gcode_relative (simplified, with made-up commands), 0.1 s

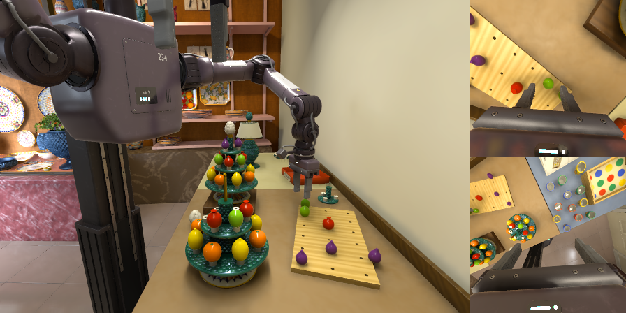R 394 -203 1352, 0 0 -100, 0 -100 0, 110. L 467 297 970, 0 0 -100, -66 75 0, 50. Base. Camera 562 -474 1290, -39 89 -25, 92 40 -2

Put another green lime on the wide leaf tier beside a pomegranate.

T2 G91 G1 X2.0 Y4.1 Z-4.3
